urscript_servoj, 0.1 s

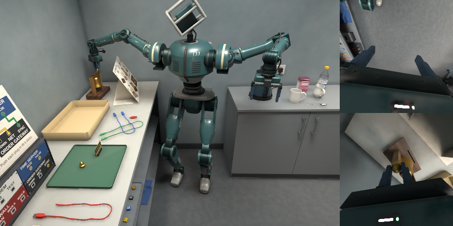R joints 48 125 -98 49 -43 75 109, -54 -793 194, -1 -1 -100, 22 98 -2, 26. L joints 34 113 -30 119 110 -86 16, 295 454 237, 0 0 -100, 0 100 0, 110. Torso joints 381. Base. Camera 1426 351 750, -82 -30 -49, -32 95 -4
servoj([0.8459, 2.1735, -1.7173, 0.8484, -0.7562, 1.3155, 1.8977]) # right
rq_move(195) # right
servoj([0.5958, 1.9744, -0.5260, 2.0765, 1.9119, -1.5028, 0.2760]) # left
rq_move(0) # left
set_torso([0.381])
set_base([0.000, 0.000, 0.0000])

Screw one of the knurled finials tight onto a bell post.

rq_move(160) # right
